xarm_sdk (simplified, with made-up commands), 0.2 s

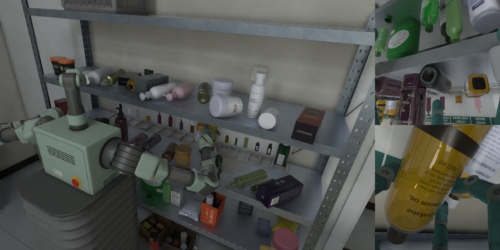R 743 -266 1107, 94 27 -19, -27 96 7, 53, tips 0 -56 146, 18 15 143, -17 16 142. L 327 394 1026, 46 -24 -85, 2 96 -27, 142, tips 0 82 147, 71 -41 147, -71 -41 147. Base. Camera -484 -699 1766, 81 39 -44, 45 -89 5
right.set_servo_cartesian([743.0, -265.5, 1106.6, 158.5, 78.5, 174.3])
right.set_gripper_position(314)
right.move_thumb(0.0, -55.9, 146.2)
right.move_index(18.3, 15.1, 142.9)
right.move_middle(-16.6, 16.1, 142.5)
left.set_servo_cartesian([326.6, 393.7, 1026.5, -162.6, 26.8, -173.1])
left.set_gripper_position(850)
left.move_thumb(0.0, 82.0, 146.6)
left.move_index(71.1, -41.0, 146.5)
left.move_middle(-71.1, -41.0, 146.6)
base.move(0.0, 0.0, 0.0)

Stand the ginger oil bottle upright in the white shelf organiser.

right.set_servo_cartesian([773.3, -272.0, 1097.3, 167.5, 80.9, 180.2])
right.set_gripper_position(224)
right.move_thumb(0.0, -12.8, 135.5)
right.move_index(13.7, -10.3, 133.8)
right.move_middle(-13.6, -9.9, 133.5)
left.set_servo_cartesian([326.3, 394.1, 1026.5, -162.6, 26.9, -173.1])
base.move(0.0, 0.2, 0.0)
